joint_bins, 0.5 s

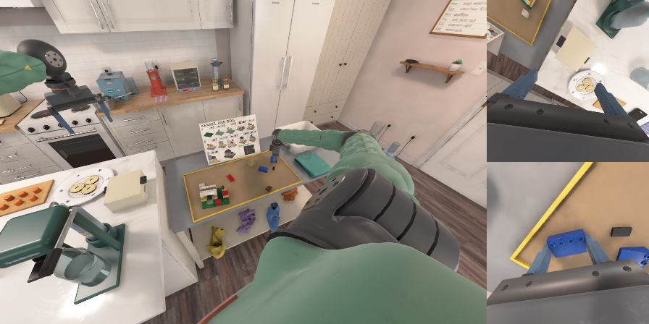R joints 20 72 -42 68 81 -64 -46, 607 -868 24, 0 0 -100, -59 81 0, 63. L joints 98 18 -89 76 -84 95 -122, 899 -36 533, 0 0 -100, 0 100 0, 110. Torso joints 862. Camera 124 -66 846, 52 -51 -69, -70 -71 0

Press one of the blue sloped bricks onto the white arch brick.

127 141 132 147 132 121 138 123 128 128 128 128 128 128 128 255 128
